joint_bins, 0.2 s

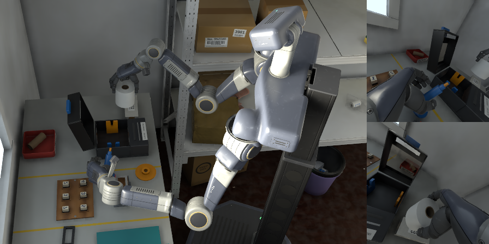R joints -13 47 10 79 3 -89 -11, 622 -103 173, 0 6 -100, 96 29 2, 74, tips 13 4 125, 24 94 127, 7 93 125, -10 43 56, -22 41 51. L joints 56 36 -51 68 86 -63 -4, 574 217 84, -1 -83 -55, -100 1 0, 42, tips 14 -18 125, 21 -75 126, 4 -75 125, -13 -76 121, -28 -78 109. Torso joints 588. Base. Camera 28 1259 1549, 16 -67 -72, -95 -31 7

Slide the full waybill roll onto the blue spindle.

113 123 132 139 134 132 150 158 128 128 128 128 128 128 128 128 128 128 128 128 128 128 128 125 124 127 128 126 133 127 81 129 120 128 128 136 128 128 134 128 129 134 128 128 134 128 128 128 128 128
